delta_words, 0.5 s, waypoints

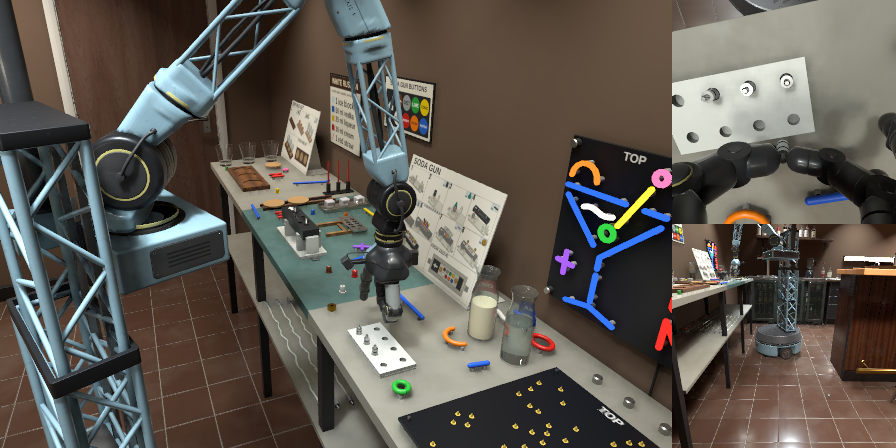R 111 595 938, 0 100 1, -15 -1 99, 4, tips 0 -15 158, 30 94 176, 0 12 160, -30 95 176. Base. Camera 1554, 0 37 93, 100 0 0

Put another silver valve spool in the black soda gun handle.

R right 4 up 22 away 169 cw 12 close 4t500503498i500500500m500495498r500500500 B500500500
